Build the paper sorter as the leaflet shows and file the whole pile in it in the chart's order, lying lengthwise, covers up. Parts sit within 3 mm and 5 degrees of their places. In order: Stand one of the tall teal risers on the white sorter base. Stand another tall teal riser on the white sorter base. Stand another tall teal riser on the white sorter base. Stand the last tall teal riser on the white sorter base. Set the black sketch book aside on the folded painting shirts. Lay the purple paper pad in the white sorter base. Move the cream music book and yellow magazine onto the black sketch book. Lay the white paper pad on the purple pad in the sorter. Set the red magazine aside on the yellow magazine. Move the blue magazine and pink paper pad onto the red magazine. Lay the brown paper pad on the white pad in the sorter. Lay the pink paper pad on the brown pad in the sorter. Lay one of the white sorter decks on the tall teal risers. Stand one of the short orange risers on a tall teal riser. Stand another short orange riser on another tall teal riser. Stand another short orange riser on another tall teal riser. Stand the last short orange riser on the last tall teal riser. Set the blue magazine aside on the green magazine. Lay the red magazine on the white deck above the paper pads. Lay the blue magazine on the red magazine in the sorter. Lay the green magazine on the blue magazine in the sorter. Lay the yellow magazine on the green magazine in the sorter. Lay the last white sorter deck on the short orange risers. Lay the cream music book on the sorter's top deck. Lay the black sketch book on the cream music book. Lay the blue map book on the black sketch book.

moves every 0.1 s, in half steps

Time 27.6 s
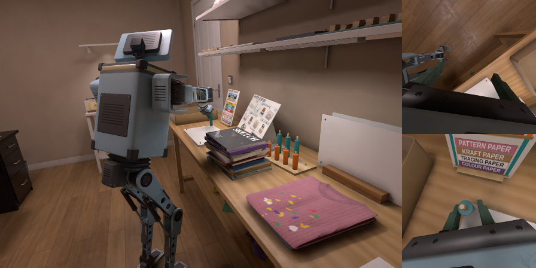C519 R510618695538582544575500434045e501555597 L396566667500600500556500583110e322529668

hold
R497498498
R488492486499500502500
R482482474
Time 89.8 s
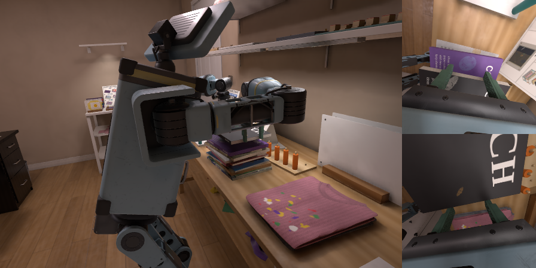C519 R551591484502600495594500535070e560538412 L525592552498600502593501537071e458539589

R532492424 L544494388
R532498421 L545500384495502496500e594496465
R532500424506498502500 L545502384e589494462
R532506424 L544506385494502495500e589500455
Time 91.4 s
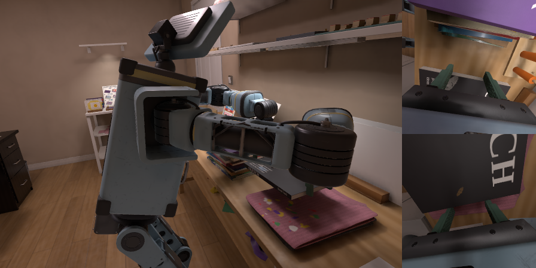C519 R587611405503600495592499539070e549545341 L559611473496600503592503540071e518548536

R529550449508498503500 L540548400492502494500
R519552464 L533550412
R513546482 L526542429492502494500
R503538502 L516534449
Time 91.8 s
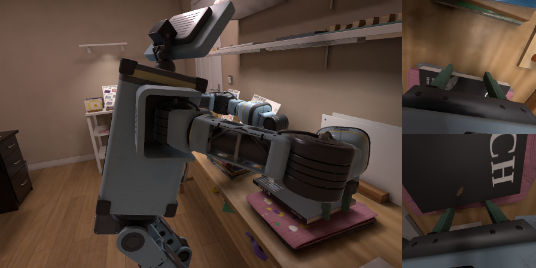C519 R593622393503600496592499539070e545548336 L564623461496600503591502541071e521554520

R495528516 L509526464
R492522524 L506518472
R491518526 L505512474
R490508527 L504504475
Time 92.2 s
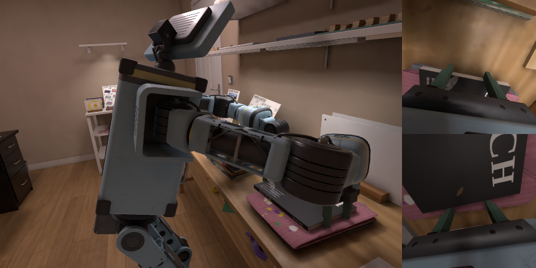C519 R593627392503600495592499539070e545550337 L565627460496600503591502541071e521558518

hold
hold
hold
R490502523 L502500477
R498496506 L499494494
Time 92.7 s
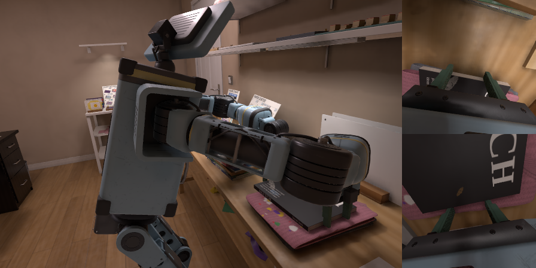C519 R593627392502600496592499539070e545550337 L565627460497600502591502541071e521558518

R504486488505496504500 L496486512
R506470482503498502500 L497470518
R502458487 L495460516e501472526
R500446500 L494450515
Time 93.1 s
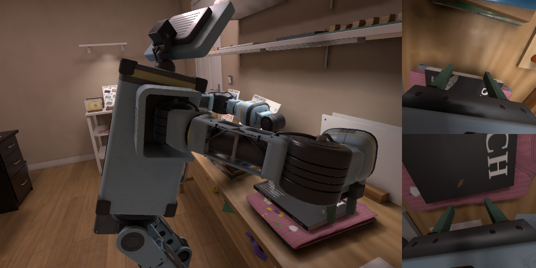C519 R594620390501600498591500541070e543549334 L564620463499600500592501540070e521555524

R496438509500500500460e500474497 L489440524500498500460
R486434532e506472505 L482434544
R476436555 L473436562
R467448573500498503500 L467448578500500500500
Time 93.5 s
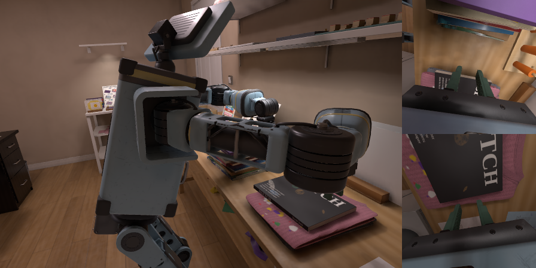C519 R590606398501600498591499541031e545544335 L559607474499600499591501541030e519547535

R465456584 L463456585
R463468590 L461468588e457478588
R461474591 L460472590500500500500e451480586
R460478593 L459478592e443486582
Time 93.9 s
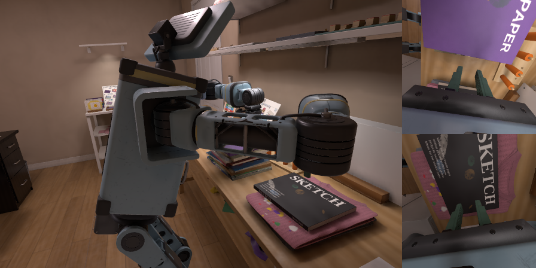C519 R582599418501600498591500541030e552542345 L550599493500600499591500541030e509542554

R459482594502498501500 L457484593499500502500e437490580
R459488597e533492572 L459488594
R461494596e531494578 L459492594
R461492596e527496580 L460492593500500500500
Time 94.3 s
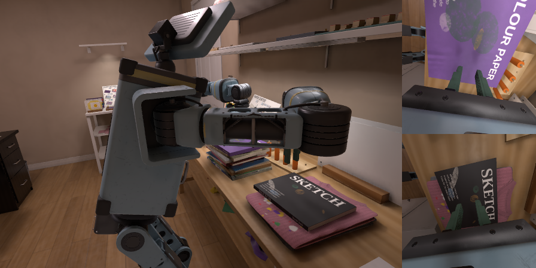C519 R573596439500600499591500542030e559540361 L541597514500600498591501541030e494541571

R459498594e522502584 L459498594
R461498596502498501500e517500588 L459498594
R461500596e513500590 L459500594500498500500
R459504594e509504592 L457504593
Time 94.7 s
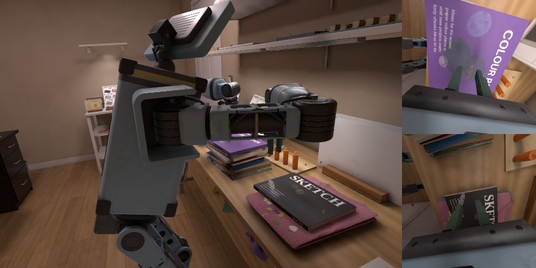C519 R564596460499600500590501543030e563540380 L531597534500600497591501541030e475540583

R458502596e503504592 L457502593
R459504597e495502594 L459502594500500500500
R460508593e489504592 L459508592
R463508585e486504582 L463508582
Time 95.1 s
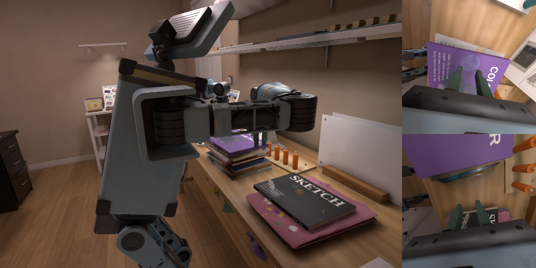C519 R555597481499600500590501543030e562541402 L522598554501600497591500541030e456540589

R467508573e484506571 L467508570
R476504555e486504552 L475504554
R485502536e489502534 L485504536
R494502518e495502516 L492502517
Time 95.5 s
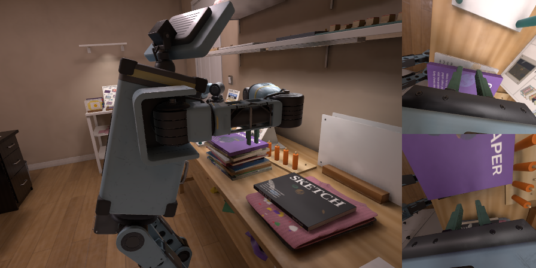C519 R550598492499600500590501543030e559542414 L517599565501600497591500541030e445541591

Re499500502
L500500500
R500500500
R500502500502500501500 L500502500499500502500
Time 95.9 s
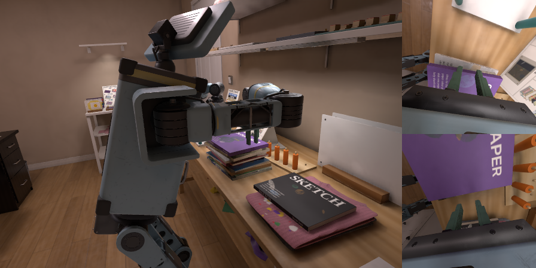C519 R550598492499600500590500543030e559542415 L517599565501600497591500541030e445541591

hold
R501506498500500500540 L500506500502500501540
R500518500497500498500 L500518500503500502500
R502530501 L500530500505500504500
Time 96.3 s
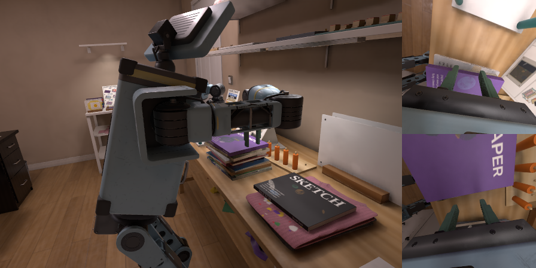C519 R550601492500600500590500543057e559543415 L517601565499600498591501541055e446541591

R502538501497502498500 L500536500
R500536500 L501534498502500501500
R499528502 L502528497
R498518503 L502518497
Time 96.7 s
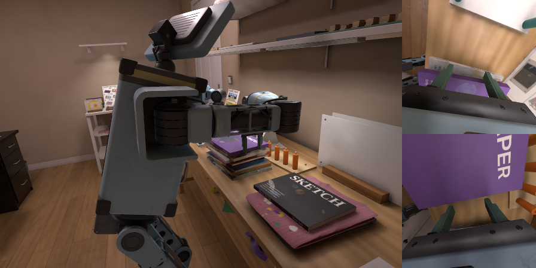C519 R550608492501600499591500542070e558547416 L517608565498600500591502541070e448543591

R498508506 L501508496
R496502509 L503502492
R493500512 L505500486
R494500515 L508500483
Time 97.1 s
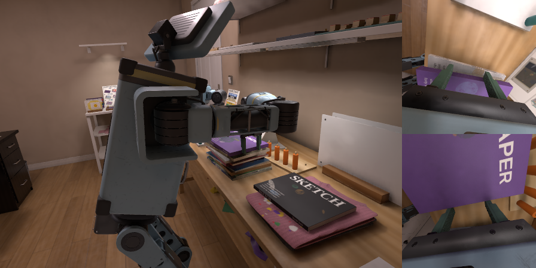C519 R549608494501600499591500542070e557548418 L518609563498600500591502542070e449544590

R494498515 L508500483
R491498518 L509500482
hold
hold
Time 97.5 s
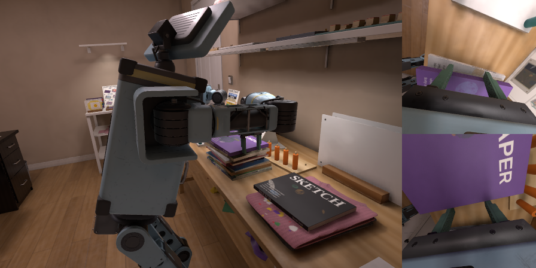C519 R549608494502600496591500541070e557547419 L518609563497600502590502543070e450544590

R491482518 L509482482
R490462517e500476507 L510464483
R484444515506506502500 L522446487494512498500
R476440512506516502500 L534440491494520498500
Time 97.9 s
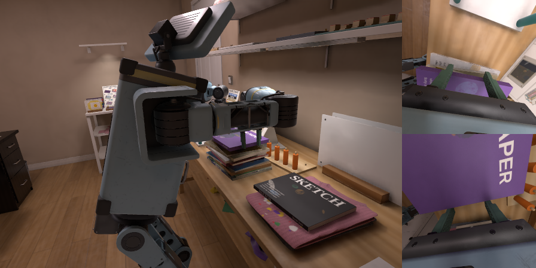C519 R549601494501600496593500537070e557543420 L520601564497600502592502539070e451542590

R482442514506522502500 L556444495496526499500
R493448520507526500500 L576452499496530499500
R501462526507526500500 L584464501496532499500e573484483
R506474529507524500500 L583474500494530501500e570486480
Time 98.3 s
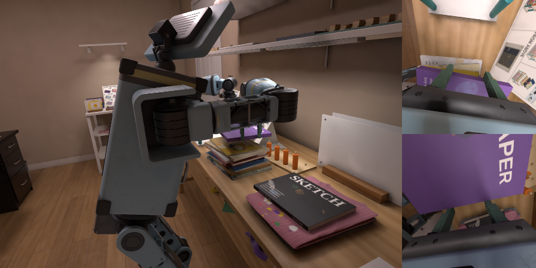C519 R549593494500600495598501518070e557539420 L535593569497600503598502520071e462539588

R504482528507520500500 L566482492493524500500e559492482
R501488526508514499500 L545490486493518500500
R498490523 L526494482
hold
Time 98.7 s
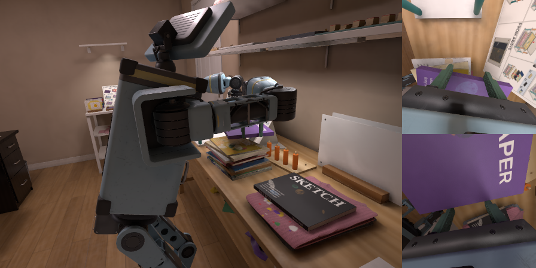C519 R551592496500600495600500510070e556538421 L543592571497600503599502511071e470539586

hold
R494494518
hold
B501502502
B502506506
B504511510
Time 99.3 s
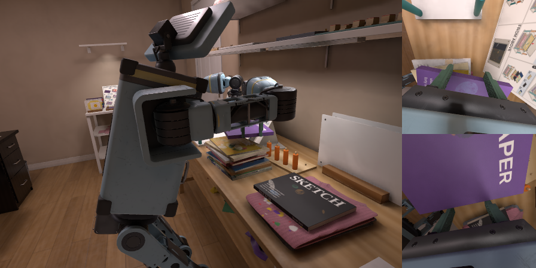C519 R550592497500600495599500510070e557538423 L542592573498600503599502512071e469538587

B505516514
B506520517
B507523520
B509526524
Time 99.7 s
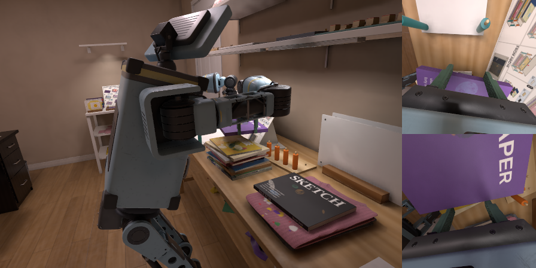C519 R547592511500600495599500515070e557538437 L535592586497600503599502517071e461538596

B510530527
B510533529
B510534531
B511536532
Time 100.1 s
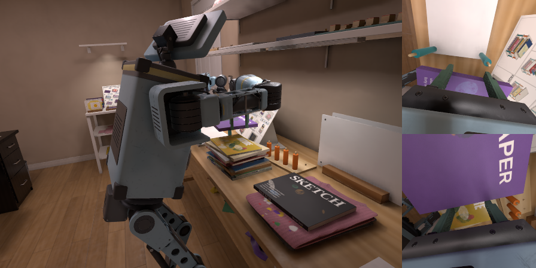C519 R540592535501600495597500524070e557539461 L522592608497600502597502526071e448539611

B512537533
L508496476 B512537533
B512537534
B511537533
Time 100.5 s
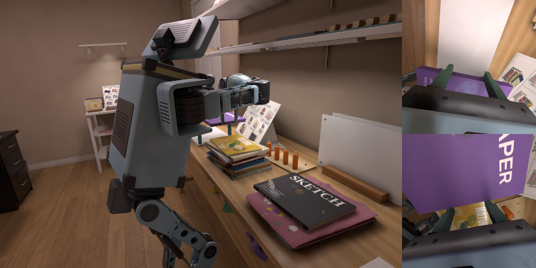C519 R530592560501600495594500534070e554539490 L504592632497600502594502535071e430539627

B511536532
B510534531
B510532529
B509529526
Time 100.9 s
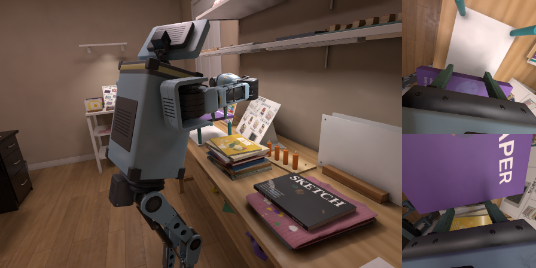C519 R518592583502600495590500543070e549538515 L485592652497600502590502544071e412539641

B508526523
B507523520
B507519517
B505514513
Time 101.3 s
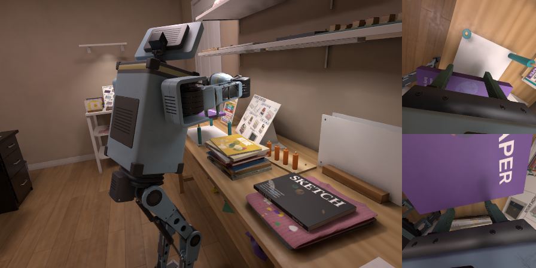C519 R509592598502600496588500548070e544538532 L472592664497600502587502550071e399539649

B503510509
B502506505
hold
hold
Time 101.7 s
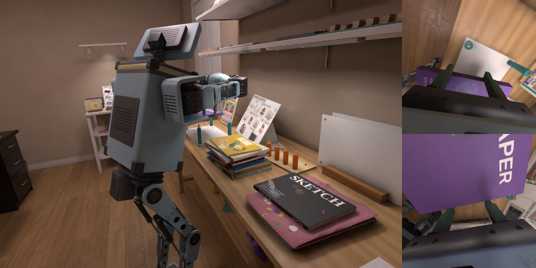C519 R506592602502600496587500550070e542538537 L468592668497600502586502551071e395539651

hold
hold
hold
R490494520508504503500 L524498488494508498500
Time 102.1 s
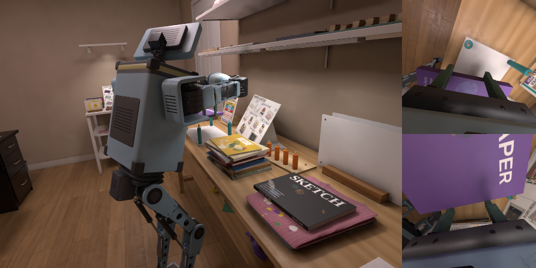C519 R506592602502600496587500550070e542538537 L468592668497600502586502551071e396539651

R495496526508508503500 L538498499494512498500
R500498530506512502500 L554500508494518498500
R500498533506518502500 L565502514494522498500
R499498534507518500500 L566502515494522498500
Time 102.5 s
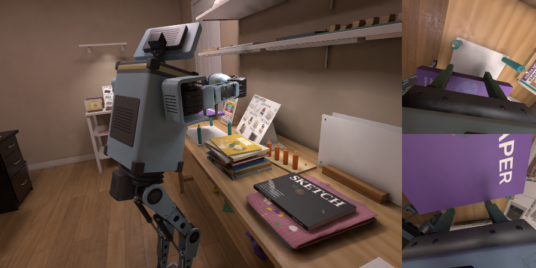C519 R508593605501600495591501542070e541539538 L476593674497600502590502543071e405539651

R501496536507516500500 L562500511494522498500
R499496534509512502500 L550500503494516498500
R500496530509508502500 L539500494494512498500
L528498483
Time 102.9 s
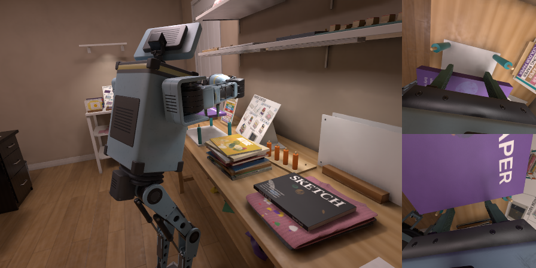C519 R510594609501600495594501533070e539540540 L484594680497600502594502535071e415540650

hold
hold
R491506516508500499500 L515512474494506495500
R491524516 L516528475492506494500
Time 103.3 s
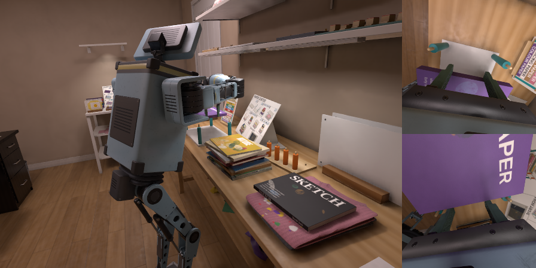C519 R510595609502600495595500533070e538540540 L485595681498600503594501534071e416540649

R491542516507500500500 L515546474
R492554517507500500500 L516556475e507520498
R492564517 L515570474e510526497
R491570518 L515576474e512532494
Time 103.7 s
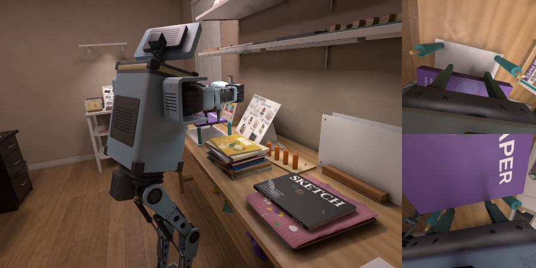C519 R510608609503600495595499532070e538547540 L485608681499600502594500534071e416545649

R490574517 L514580475
R490572517 L515578474
R491564516 L515570474
R491550518e488522506 L515558474
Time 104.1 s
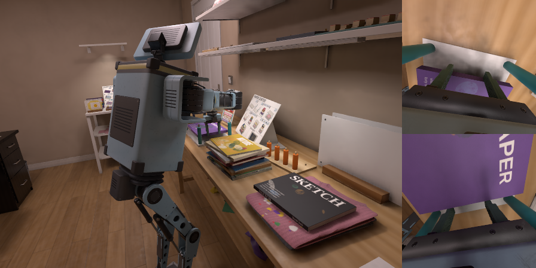C519 R510625608503600495595499532070e535557540 L485625681499600502594501534071e418553648

R491534518 L515542474
R491522516 L514530475
R494508515 L512514481
R494502511 L507506488
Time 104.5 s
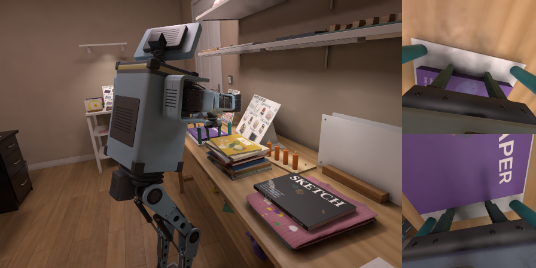C519 R510631608503600496595499533070e535559540 L485632681499600502594501534071e420557647

R496500509
hold
hold
R498500503 L502500497496506499500
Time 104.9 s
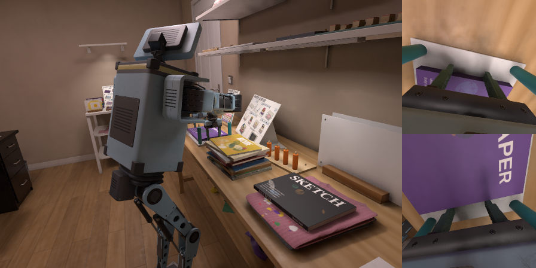C519 R510631609502600497595499533070e535559540 L485632681499600501594500534070e420557647

R501498498 L498498506
R503494492 L496492512
R505490486 L495486514
R504482488 L497474510
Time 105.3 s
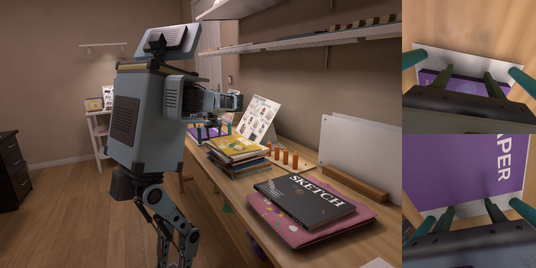C519 R510630607502600498594499533070e538559538 L484631683500600499595501532070e420557647

R503472492 L498462506e496476505
R501464496 L496450505
R501458496 L490442503500498500460
R498448489500496500500 L483430492500494500500
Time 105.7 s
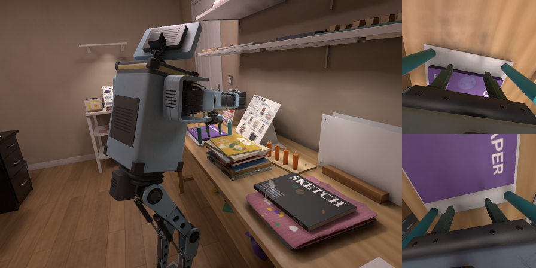C519 R511623606502600498594498533070e540555537 L483621684500600499595500532070e417551648

R496436485500490500460 L476418479500490500500
R491430476499484502500e521458488 L464422461500486500500
R486426469499480502500 L457434448499484502500
R478430463500478500500 L451444438499484502500e432470504
